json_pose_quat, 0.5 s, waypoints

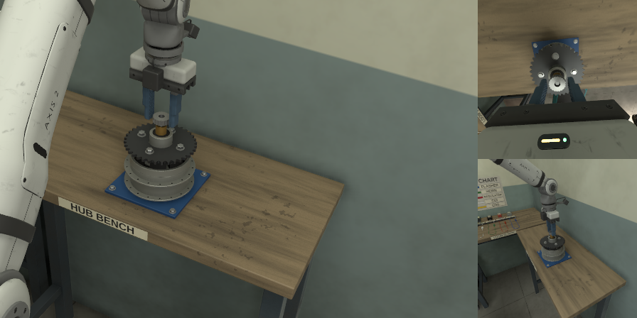R 622 261 986, 0 0 -100, 22 -98 0, 41. Camera -81 -366 1581, 69 43 -59, 59 -80 11
{"arm": {"position": [0.622, 0.261, 0.986], "rotation": [0.002, 0.994, 0.111, 0.000], "gripper": 0.041}}

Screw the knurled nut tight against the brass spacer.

{"arm": {"rotation": [-0.002, 0.991, 0.134, -0.001]}}
